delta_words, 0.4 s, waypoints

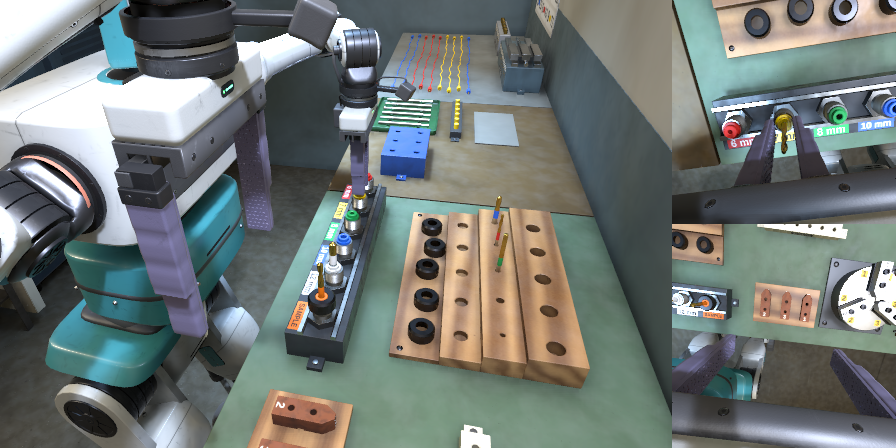R -97 253 313, 0 100 0, -25 0 -97, 128. L 37 464 808, 1 100 0, -23 0 -97, 24. Base. Camera 581, -1 57 82, 100 2 0

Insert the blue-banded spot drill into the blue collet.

L right 16 up 2 near 4
